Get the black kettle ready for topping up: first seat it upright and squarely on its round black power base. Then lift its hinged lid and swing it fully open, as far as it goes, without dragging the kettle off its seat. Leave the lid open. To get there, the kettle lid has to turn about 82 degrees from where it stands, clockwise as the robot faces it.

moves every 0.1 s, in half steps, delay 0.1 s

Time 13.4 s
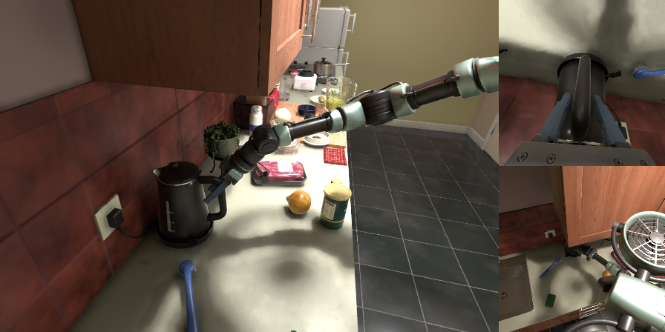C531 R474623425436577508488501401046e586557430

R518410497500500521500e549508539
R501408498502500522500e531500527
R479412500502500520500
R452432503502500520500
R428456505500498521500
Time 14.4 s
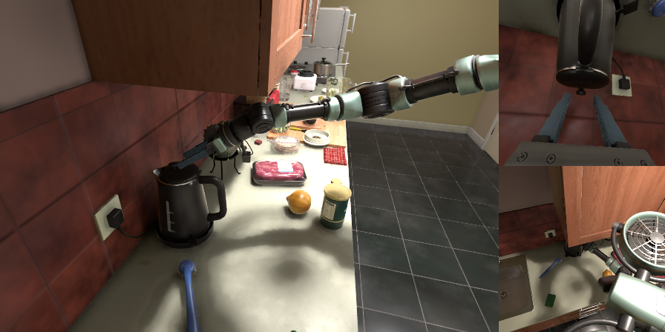C531 R456597427417555510488500401046e584553431

hold
hold
hold
R492506502
R482510503
R475512504
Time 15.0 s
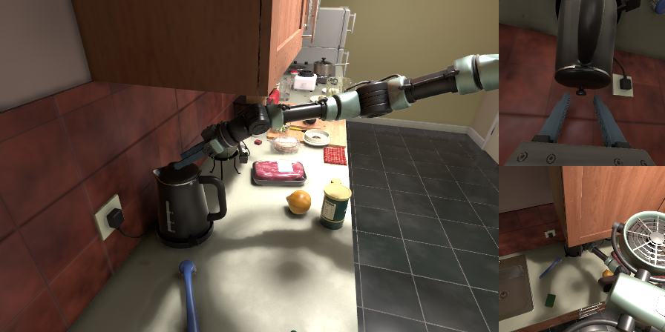C531 R454597427417555510488500401046e581552429

R475516504
R480512502
R487506502
hold
hold
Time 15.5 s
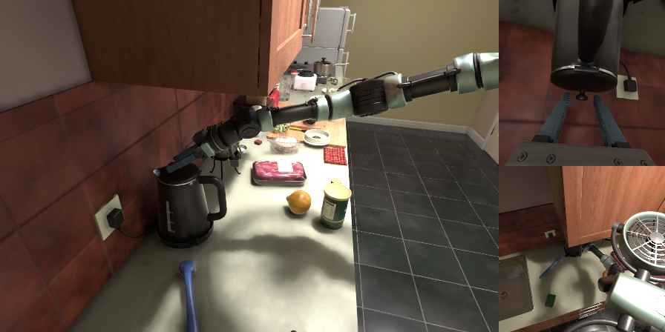C531 R448601428417555510488500401046e575549423

hold
R500502500500500500475
hold
R500500500
hold
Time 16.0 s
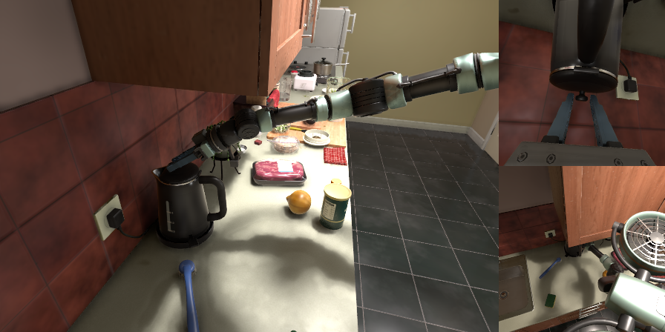C531 R448601428417554510488500401025e575549422

hold
hold
R503494499501500503497
R505486499501500507500
R511474497500500512500
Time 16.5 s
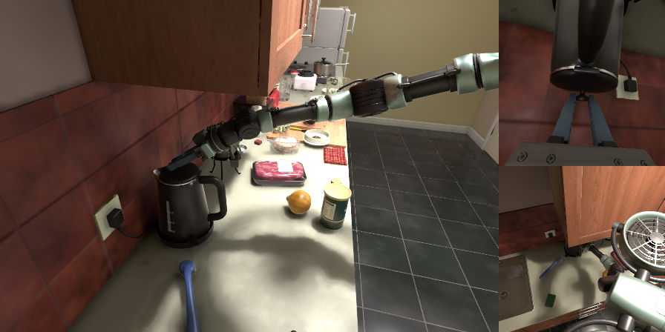C531 R449600428416553510488500401023e575549423

R520466498502500517500e539528532
R530462496502500522500
R540462495502500524500
R545468494502500524500
R549472495502498524500
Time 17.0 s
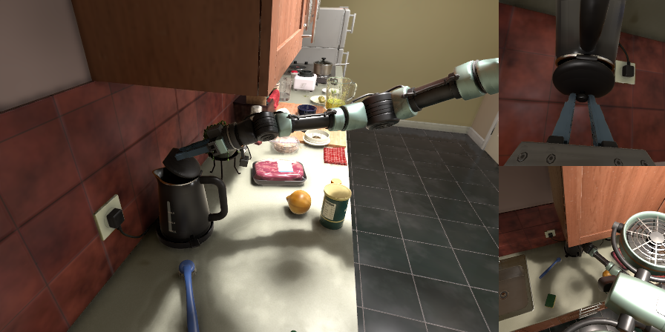C531 R456590427407536511488500401023e588559430

R549482495502498522500
R544492495501500519500
R537500496501500514500
R530504496500500512500
R520506498501500507500
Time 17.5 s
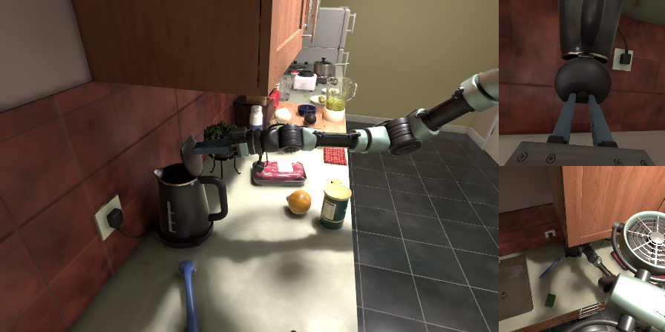C531 R468586426402517511488500401023e604575425

R510506499501500503500
R504506500
hold
R500506500
hold
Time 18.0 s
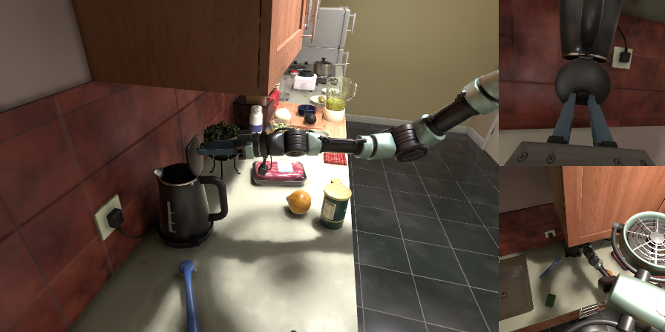C531 R470586426402514512488500401023e608578423

hold
R500506500
R503506499500500500523
hold
hold
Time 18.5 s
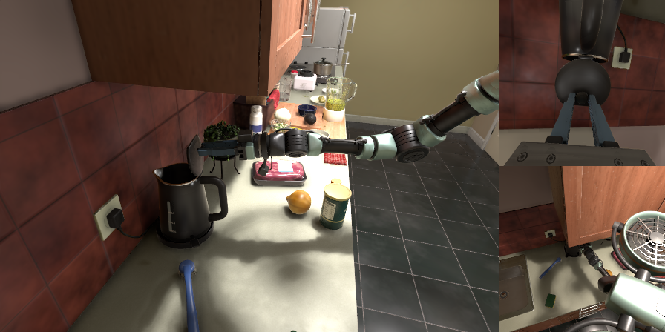C531 R470587426402513512488500401033e608579422

hold
R503500499
R514500496
R528502495
R550502496
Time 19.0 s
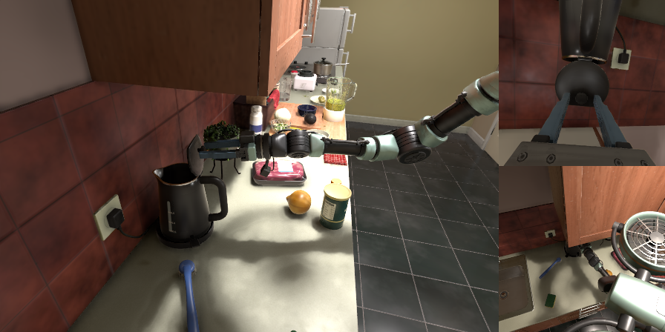C531 R472587425402514512488500401046e610579422

R567502495e565518503
R573500493e569518500
R568500493e566516494
R550500494e551510492
R530500496e531504495
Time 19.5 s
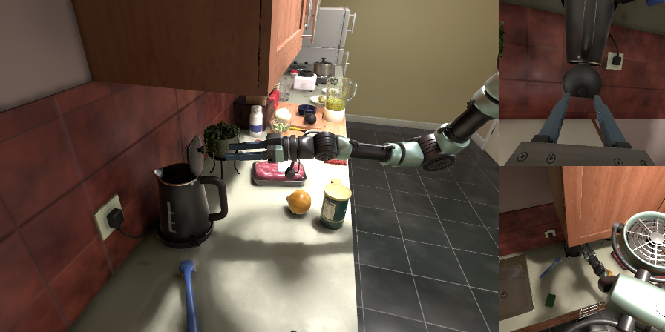C531 R490587424402513512488500401046e626584421

R515502497
hold
hold
hold
hold
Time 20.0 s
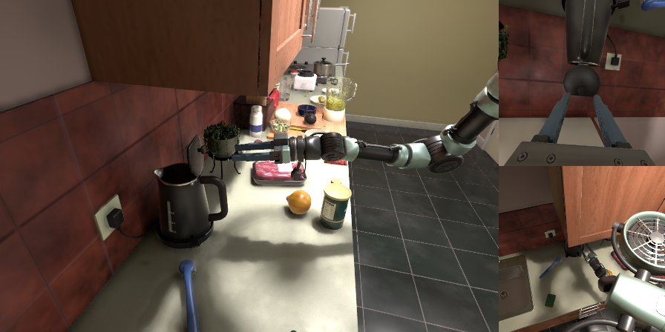C531 R493587423402514512488500401046e630585420

hold
hold
hold
hold
hold
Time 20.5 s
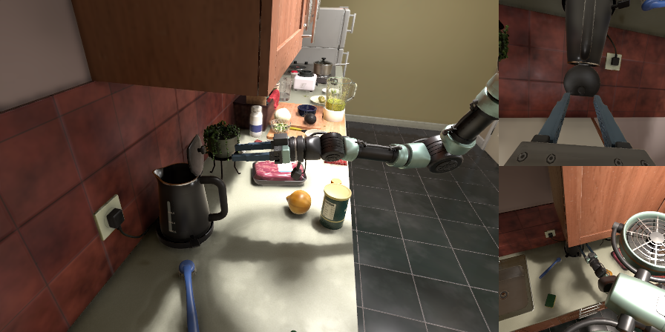C531 R493587423402514512488500401046e630585420

done
